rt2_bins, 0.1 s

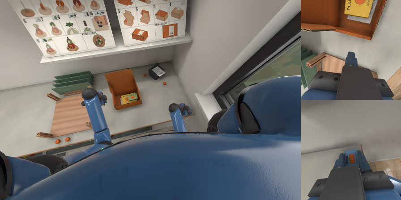R 310 -405 19, 0 -75 -67, -100 0 0, 41. L 505 255 122, 26 1 -97, -97 -5 -26, 0. Base. Camera 91 -15 830, 44 -11 -89, -23 -97 0

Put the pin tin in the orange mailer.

0 128 128 134 128 128 128 153 128 128 128 128 128 128 255 128 128 128
